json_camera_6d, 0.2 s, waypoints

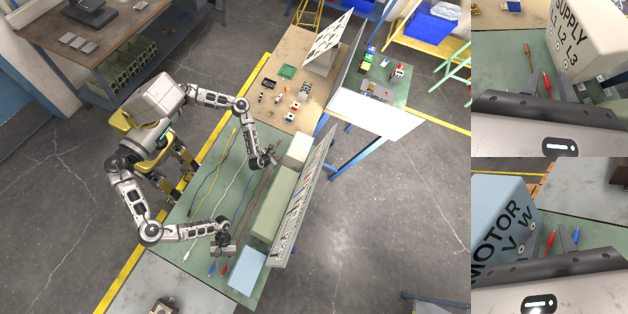R -54 492 979, 0 99 15, -100 1 -7, 36. L 230 -11 1235, 62 -21 76, 61 73 -31, 36. Base. Camera 1154, 5 -43 -90
{"right": {"position": [-0.054, 0.492, 0.979], "rotation": [0.071, 0.148, -0.986, -0.997, 0.011, -0.070], "gripper": 0.036}, "left": {"position": [0.230, -0.011, 1.235], "rotation": [0.485, -0.656, -0.579, 0.615, 0.726, -0.308], "gripper": 0.036}, "base": [0.000, 0.000, 0.000]}

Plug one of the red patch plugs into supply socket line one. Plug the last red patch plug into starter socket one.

{"right": {"position": [-0.052, 0.496, 0.984], "rotation": [0.070, 0.147, -0.987, -0.998, 0.015, -0.069], "gripper": 0.036}, "left": {"position": [0.231, -0.008, 1.240], "rotation": [0.480, -0.659, -0.579, 0.615, 0.724, -0.314], "gripper": 0.036}, "base": [0.000, 0.000, -0.001]}
